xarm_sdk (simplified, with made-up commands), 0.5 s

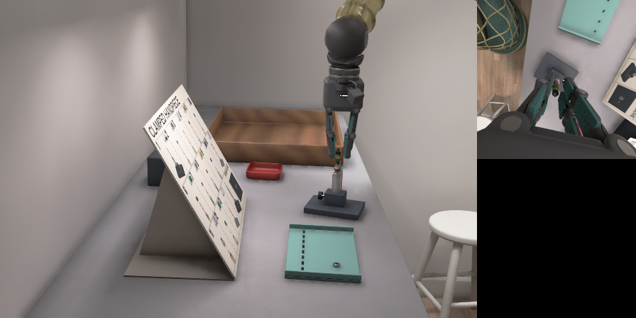R 591 -304 150, 0 -1 -100, 95 -30 0, 19. Camera 1080 919 497, -21 -94 -28, -98 21 2
arm.set_servo_cartesian([590.5, -304.3, 150.4, 179.9, 0.4, 72.5])
arm.set_gripper_position(148)

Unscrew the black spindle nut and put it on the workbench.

arm.set_servo_cartesian([599.0, -312.7, 150.7, 179.7, 0.2, 11.9])
